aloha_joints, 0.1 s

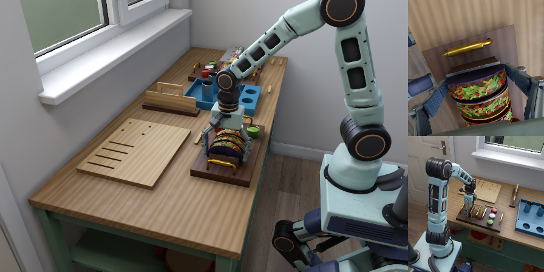R joints -9 17 -18 122 7 42 78, 418 -48 55, 0 -1 -100, 100 -2 0, 123. Torso joints 220. Base. Camera 256 840 707, 22 -81 -54, -96 -27 2
[-0.160, 0.290, -0.313, 2.132, 0.122, 0.738, 1.357, 0.89, 0.220, 0.000, 0.000, 0.000]

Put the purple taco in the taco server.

[-0.156, 0.300, -0.310, 2.138, 0.131, 0.721, 1.348, 0.88, 0.221, 0.000, 0.000, 0.000]
